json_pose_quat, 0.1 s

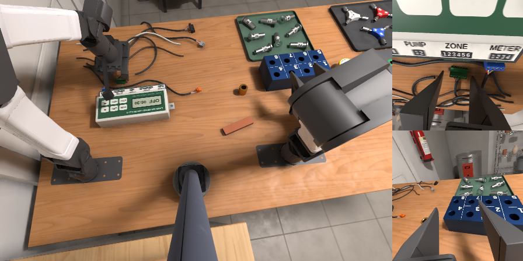R 260 -340 131, 94 32 -16, 32 -95 1, 75. L 368 221 22, 34 -5 -94, 12 99 0, 51. Camera -96 -5 586, 40 -3 -92, -8 -100 0
{"right": {"position": [0.260, -0.340, 0.131], "rotation": [0.101, -0.750, -0.129, -0.641], "gripper": 0.075}, "left": {"position": [0.368, 0.221, 0.022], "rotation": [0.176, 0.061, 0.982, -0.013], "gripper": 0.051}}

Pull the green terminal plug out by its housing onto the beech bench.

{"right": {"position": [0.260, -0.339, 0.131], "rotation": [0.100, -0.750, -0.130, -0.641]}, "left": {"position": [0.369, 0.221, 0.018], "rotation": [0.175, 0.063, 0.983, -0.012], "gripper": 0.037}}
